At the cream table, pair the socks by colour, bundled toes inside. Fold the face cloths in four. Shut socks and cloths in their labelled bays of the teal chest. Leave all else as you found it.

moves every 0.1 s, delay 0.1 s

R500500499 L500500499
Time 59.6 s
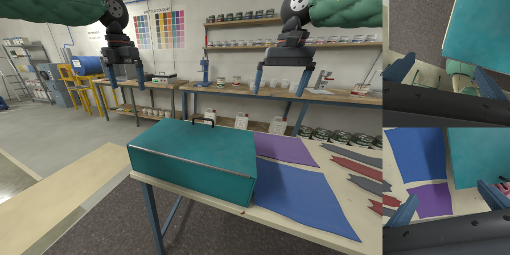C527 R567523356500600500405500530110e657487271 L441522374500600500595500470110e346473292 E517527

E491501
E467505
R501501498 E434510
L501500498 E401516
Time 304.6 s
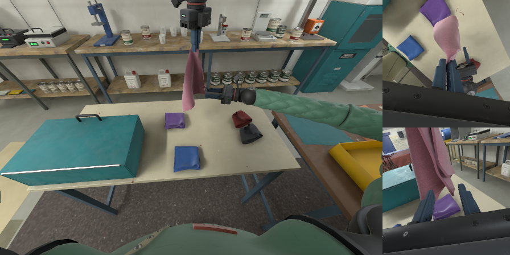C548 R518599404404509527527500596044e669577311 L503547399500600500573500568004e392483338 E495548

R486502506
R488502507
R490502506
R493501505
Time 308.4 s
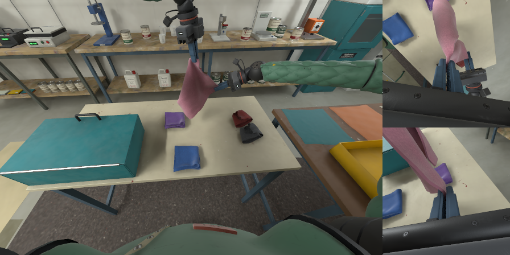C548 R531597410415552510511499599003e666537319 L503555394519598502554487583004e380488335 E495548

R519494488499495486500 L499509494500494495500
R517493488499495487500 L499509494500494495500e492505501
R516493488499495487500 L498509495499493494500e491505500
R514493488500495486500 L498509494499493494500e490508500
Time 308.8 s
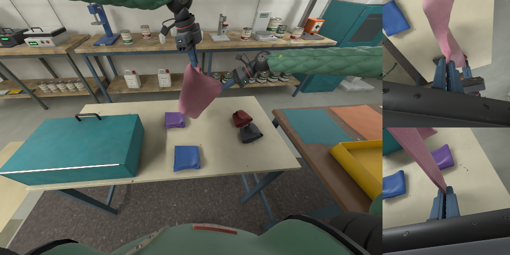C548 R540595406427568503504499600003e666528317 L503559392527596504545484588004e376491335 E495548

R513493487500495486500 L498511494499494494500e491511500
R513491487501495486500 L499509494499494494500
R513490486501495487500 L499509494498494494500
R512489486501495487500 L499509494498494494500
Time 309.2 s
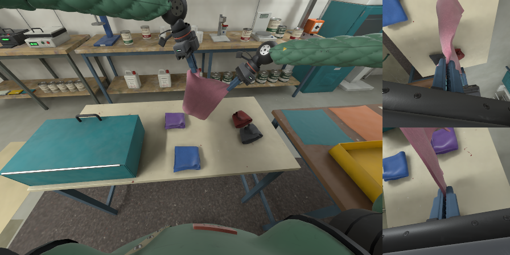C548 R546593401441581499497499600003e666520315 L503564390534594505535483592004e371495334 E495548

R511489486500495487500 L499509494498493494500
R509490487500495486500e495491503 L499509494499493494500
R507489489501496486500e495496505 L499509494499494494500
R505489491501497486500 L499510494498494494500
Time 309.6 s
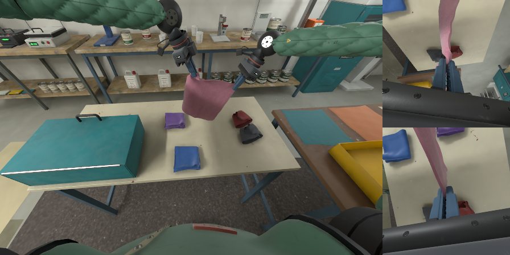C548 R551588396458591496490499599003e665514313 L503568388542591506524483595004e367498333 E495548

R503488492501498486500 L499509494497494494500
R502488492502499486500 L498510494497494494500
R502487493502499486500 L498510493498494494500
R502487494502499487500 L499509493498494494500
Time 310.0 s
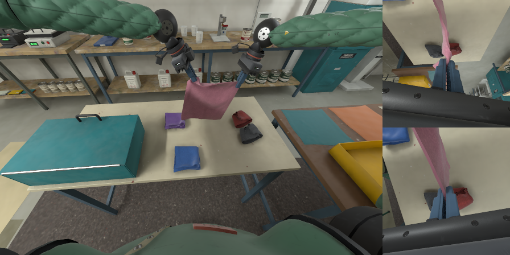C548 R553583392477597497487500599003e662508315 L503572386549587506515485598004e363502332 E495548

R502489495502499488500 L499509494498494494500
R501490496501500489500e487487509 L499508495498495495500
R500492498501500491500e490496510 L499506496498496496500
R500494498501500494500e494501508 L499504497
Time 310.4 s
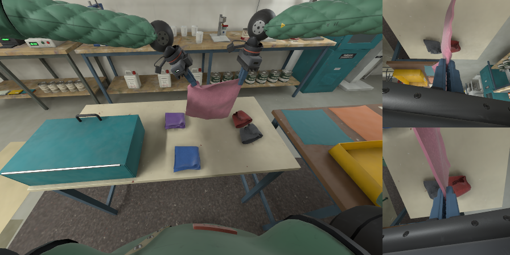C548 R555578391494600500486500599003e658501317 L503575384555583508506487599004e359505331 E495548

Re497502505 L499503498499499499500
R499499499500500499500 L500501498500499499500
R499500499
hold
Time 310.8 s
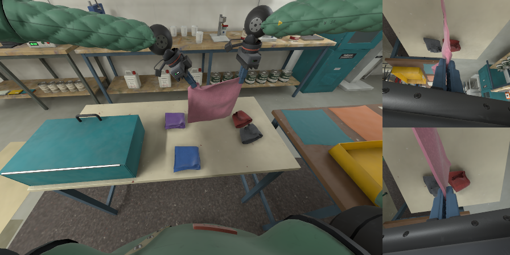C548 R555577391500600500486500599003e656502319 L503577383557582508503488599004e358507330 E495548

hold
hold
hold
L499500499
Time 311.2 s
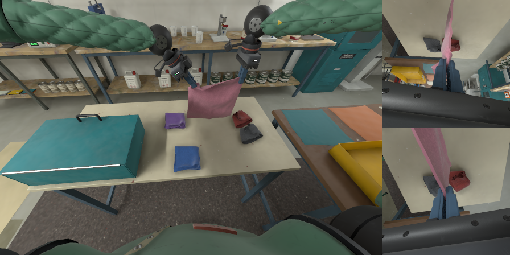C548 R555577391500600500486500599003e656502319 L503577383557582508503488599004e358507330 E495548

hold
hold
hold
hold
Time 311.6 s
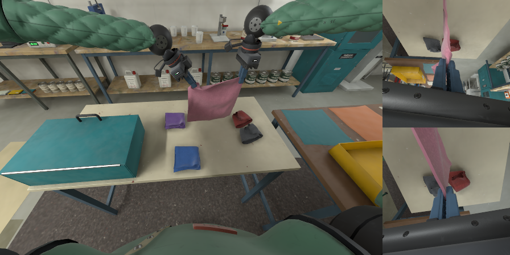C548 R555577391500600500486500599003e656502319 L503577383557582508503488599004e358507330 E495548

hold
hold
hold
hold
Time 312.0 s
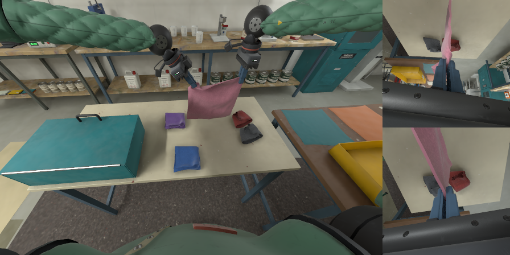C548 R555577391500600500486500599003e656502319 L503577383557582508503488599004e358507330 E495548

hold
hold
hold
hold
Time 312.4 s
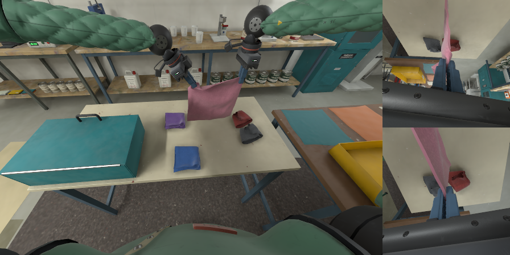C548 R555577391500600500486500599003e656502319 L503577383557582508503488599004e358507330 E495548

hold
hold
hold
hold
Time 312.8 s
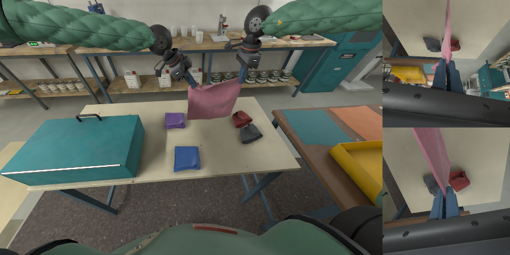C548 R555577391500600500486500599003e656502319 L503577383557582508503488599004e358507330 E495548

hold
hold
hold
hold
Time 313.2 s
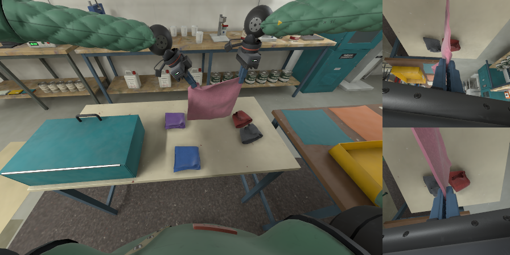C548 R555577391500600500486500599003e656502319 L503577383557582508503488599004e358507330 E495548

hold
R500501498
R500503497 L500503497
R501505495 L501505495
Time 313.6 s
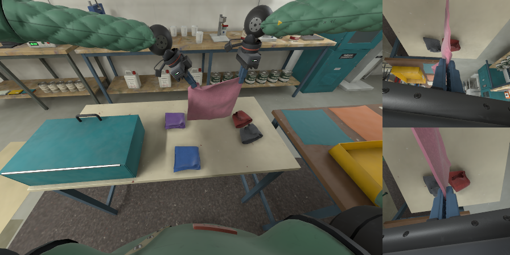C548 R555577391500600500486500599003e657502319 L503577383557582508503488599004e358507330 E495548

R503509494 L502509494e504500503
R505512492500499500500 L503512493501501501500
R505514492 L504514492
R505516492 L504516492500501500500
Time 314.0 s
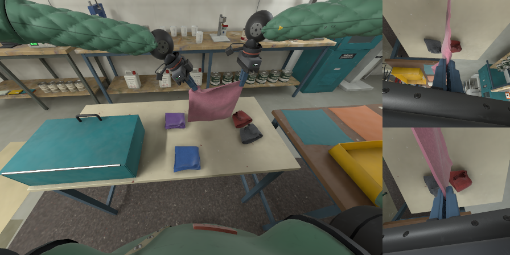C548 R556580389500600500486500599003e658504318 L504580382557582508504487599004e360506331 E495548

R504516494 L503516494501501500500
R502515496 L501516495501501500500
R501515497499499499500 L500516497500501500500
R500516498 L499517498499501500500
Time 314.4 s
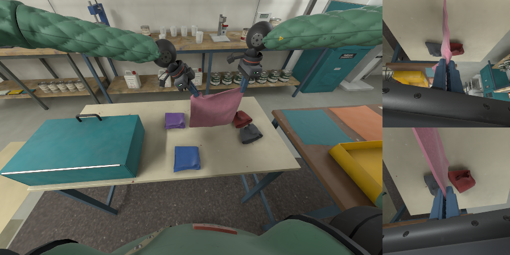C548 R558587387500600500486500599003e660507317 L506587379557582508506486599004e361508333 E495548

R499516500498500499500 L499516501498501501500e505510507
R499515502497500499500 L499515502498501501500e505511507
R499515504496500499500 L499515503498501500500e504514507
R498514505497500499500 L498514505498501500500e501515506
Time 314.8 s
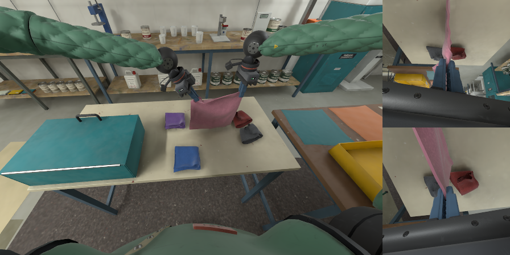C548 R558594387501600497485503599003e659509320 L506593380556583505508489599004e362512335 E495548

R498513507497500500500 L497513507497501500500e504515507
R498512508496500500500 L497513508496501501500
R498512512496500499500e486501516 L497512511496501501500
R496511515496500499500e484501518 L497511514497502501500
